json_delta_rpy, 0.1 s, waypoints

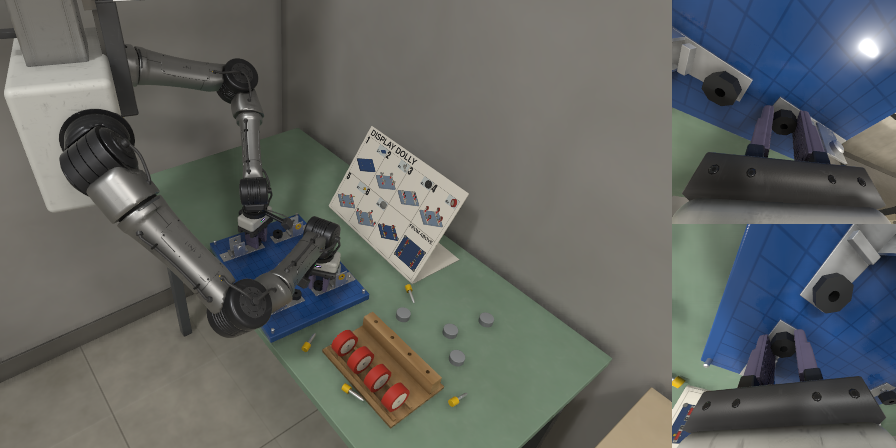R 486 -224 51, 0 0 -100, -82 57 0, 27. L 374 -2 50, 0 0 -100, -80 -60 0, 27. Base. Camera 114 -1117 1052, 32 70 -63, 93 -37 6

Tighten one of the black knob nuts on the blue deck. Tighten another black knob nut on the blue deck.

{"right": {"position": {"x": -0.3, "y": -0.9, "z": -2.0}, "rotation": {"roll": -0.3, "pitch": 0.1, "yaw": 1.9}, "grip": 0.38}, "left": {"position": {"x": -0.9, "y": 0.4, "z": -1.0}, "rotation": {"roll": 0.0, "pitch": 0.1, "yaw": 1.9}, "grip": 0.38}, "base": {"forward": -0.1, "left": 0.0, "turn_left": 0.0}}
